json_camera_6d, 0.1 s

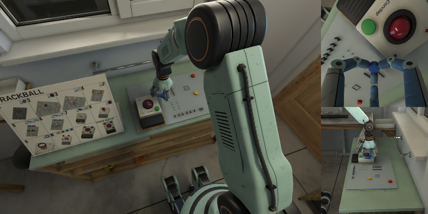R 12 -59 793, 1 55 84, -53 -71 47, 22, tips 0 -20 132, 16 9 132, -16 8 132. Base. Head -17 57. Camera 698, 0 -54 -84
{"arm": {"position": [0.012, -0.059, 0.793], "rotation": [-0.850, 0.444, -0.283, -0.527, -0.710, 0.468], "gripper": 0.022, "thumb": [0.000, -0.020, 0.132], "index": [0.016, 0.009, 0.132], "middle": [-0.016, 0.008, 0.132]}, "base": [0.000, 0.000, 0.000], "head": [-0.301, 0.999]}

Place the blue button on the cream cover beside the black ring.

{"arm": {"position": [-0.030, -0.064, 0.792], "rotation": [-0.829, 0.470, -0.303, -0.559, -0.693, 0.455], "gripper": 0.006, "thumb": [0.000, -0.019, 0.132], "index": [0.014, 0.007, 0.130], "middle": [-0.013, 0.007, 0.131]}, "base": [0.000, 0.000, 0.000], "head": [-0.301, 0.998]}
